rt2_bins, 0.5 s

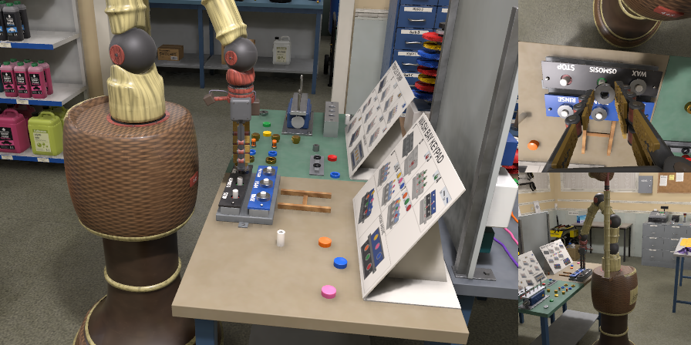R 380 -107 937, 1 1 -100, -27 96 1, 34. Base. Camera 736 -1306 1498, -22 87 -43, 97 26 2

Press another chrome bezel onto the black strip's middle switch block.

0 127 126 120 128 128 128 252 128 128 128
